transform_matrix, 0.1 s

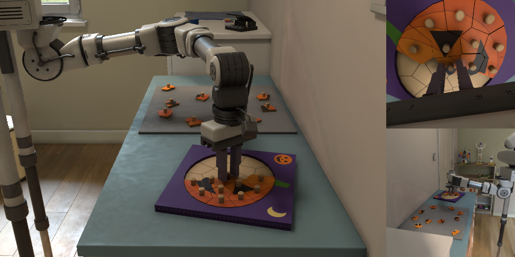R 608 -462 813, 1 0 -100, -95 -33 -1, 22. Base. Camera 342 -1174 1229, 24 89 -38, 96 -26 -1
matrix: 0.327 -0.945 0.008 0.608 -0.945 -0.327 0.002 -0.462 0.001 -0.008 -1.000 0.813; gripper: 0.022
base: 0.000 0.000 0.000

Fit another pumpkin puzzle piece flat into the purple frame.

matrix: 0.327 -0.945 0.007 0.608 -0.945 -0.327 0.002 -0.462 0.001 -0.008 -1.000 0.813
